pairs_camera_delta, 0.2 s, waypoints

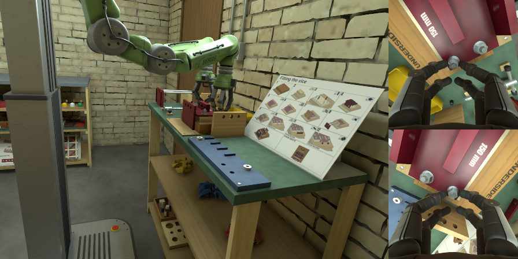R 114 -86 1008, -9 95 29, 60 -18 78, 23, tips 19 -20 146, 18 20 146, -18 13 145, -18 -13 144. L 46 -143 1176, -8 95 29, -98 -13 15, 22, tips 18 19 146, 18 -19 147, -18 -10 144, -18 10 144. Base. Camera 1153, 8 -95 -29

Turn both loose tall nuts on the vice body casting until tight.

R: position x=+3 y=-4 z=+15 rotation rx=+4.6 ry=-50.1 rz=-15.8 grip=-1 thumb thumb_x=+0 thumb_y=+1 thumb_z=+0 index index_x=+0 index_y=+0 index_z=-1 middle middle_x=+0 middle_y=+5 middle_z=+1 ring ring_x=+0 ring_y=-6 ring_z=+2 | L: position x=-15 y=+1 z=-4 rotation rx=+4.2 ry=-50.4 rz=-15.3 grip=+1 thumb thumb_x=+0 thumb_y=+0 thumb_z=+0 middle middle_x=+0 middle_y=-8 middle_z=+2 ring ring_x=+0 ring_y=+8 ring_z=+2 | base forward=+0 left=+0 turn_left=+0.1
